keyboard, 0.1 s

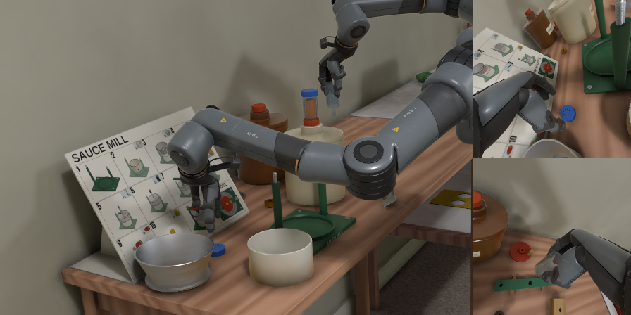R 231 438 2002, 0 100 -1, -36 1 93, 27, tips 16 22 123, 25 67 125, 6 64 124, -13 42 57. L -106 577 1460, 0 100 -1, -4 -1 -100, 57, tips 17 -10 124, 27 -83 125, 6 -84 124, -13 -40 67. Camera 660, -3 29 96, 100 9 0

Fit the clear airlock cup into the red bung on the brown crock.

R> a22 r10 s5 q1 x15
